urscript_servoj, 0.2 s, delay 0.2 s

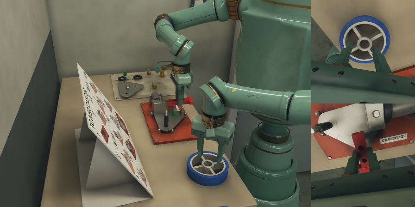R joints 70 44 -84 122 -146 109 59, 365 -166 85, 0 0 -100, -29 -96 0, 21. L joints 75 32 -89 98 103 -100 -49, 448 133 56, 0 1 -100, 54 -84 -1, 49. Torso joints 389. Base. Camera 938 689 625, -42 -77 -47, -88 48 0
servoj([1.2223, 0.7760, -1.4603, 2.1318, -2.5487, 1.9080, 1.0223]) # right
rq_move(206) # right
servoj([1.3086, 0.5624, -1.5587, 1.7173, 1.7942, -1.7485, -0.8579]) # left
rq_move(142) # left
set_torso([0.389])
set_base([0.000, 0.000, 0.0000])

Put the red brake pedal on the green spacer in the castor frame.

servoj([1.2072, 0.7771, -1.4648, 2.1229, -2.5577, 1.8926, 1.0231]) # right
rq_move(255) # right
set_base([0.000, 0.000, -0.0001])
